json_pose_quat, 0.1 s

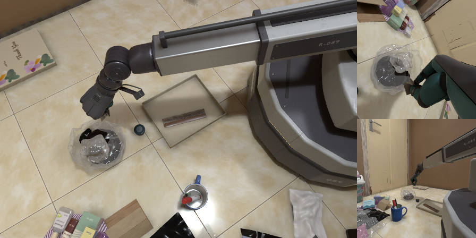R 787 269 185, 18 -23 -96, 48 87 -12, 0, tips 15 42 119, 17 55 121, 7 32 70, -8 29 64, -17 31 56. Camera 486 564 946, 7 -39 -92, -98 -21 2
{"arm": {"position": [0.787, 0.269, 0.185], "rotation": [0.114, 0.241, 0.960, -0.089], "gripper": 0.000, "thumb": [0.015, 0.042, 0.119], "index": [0.017, 0.055, 0.121], "middle": [0.007, 0.032, 0.070], "ring": [-0.008, 0.029, 0.064], "little": [-0.017, 0.031, 0.056]}}

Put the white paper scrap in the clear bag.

{"arm": {"position": [0.827, 0.305, 0.188], "rotation": [0.133, 0.300, 0.939, -0.099], "thumb": [0.021, 0.075, 0.098], "index": [0.026, 0.016, 0.096], "ring": [-0.008, 0.029, 0.063], "little": [-0.016, 0.031, 0.057]}}
